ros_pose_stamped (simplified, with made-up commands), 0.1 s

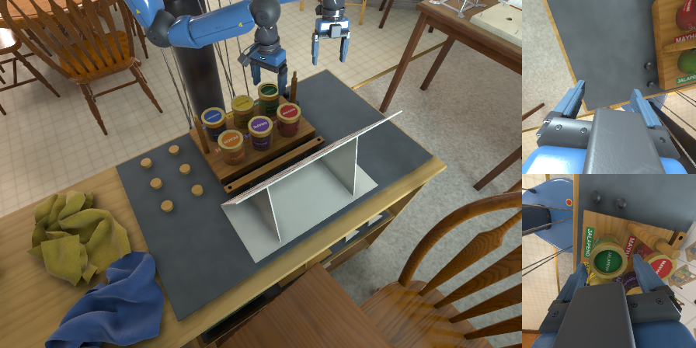R 373 66 143, 3 1 -100, 92 39 4, 84. L 374 303 141, 23 -11 -97, -42 -91 0, 84. Base. Camera 974 -312 723, -48 26 -84, 53 85 -4
right_pose: {position: {x: 0.3734, y: 0.0663, z: 0.1426}, orientation: {x: 0.554, y: 0.832, z: 0.015, w: 0.011}}
right_gripper: {position: 0.0844}
left_pose: {position: {x: 0.3745, y: 0.3028, z: 0.1415}, orientation: {x: 0.968, y: -0.213, z: 0.128, w: 0.031}}
left_gripper: {position: 0.0842}
base: {forward: 0.0000, left: 0.0000, turn_left: 0.000}

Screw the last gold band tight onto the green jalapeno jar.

right_pose: {position: {x: 0.3733, y: 0.0658, z: 0.1424}, orientation: {x: 0.389, y: 0.921, z: -0.001, w: 0.002}}
left_pose: {position: {x: 0.3742, y: 0.3026, z: 0.1416}, orientation: {x: 0.968, y: -0.213, z: 0.128, w: 0.031}}
base: {forward: 0.0001, left: 0.0001, turn_left: 0.000}
